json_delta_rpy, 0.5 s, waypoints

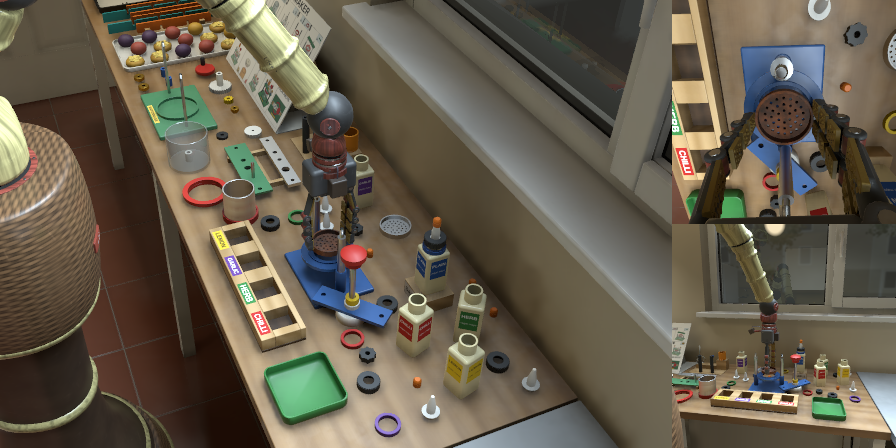R 661 -66 958, 0 0 -100, 95 30 0, 68. Base. Camera 516 -1274 2001, 10 76 -64, 99 -12 1

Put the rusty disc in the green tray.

{"arm": {"position": {"x": -7.6, "y": -24.3, "z": 102.4}, "rotation": {"roll": -0.1, "pitch": -0.1, "yaw": 3.9}, "grip": 0.45}, "base": {"forward": 0.2, "left": 0.0, "turn_left": 0.0}}
